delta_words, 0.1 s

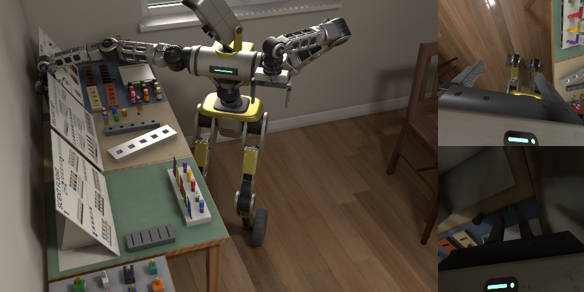R -750 1147 1845, 0 100 -3, -99 0 -15, 28. L 184 879 1445, 0 100 0, -97 0 23, 110. Base. Camera 2015, 0 60 80, 100 0 0

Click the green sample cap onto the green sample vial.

R down 19 tipaway 0 L right 0 B500500500
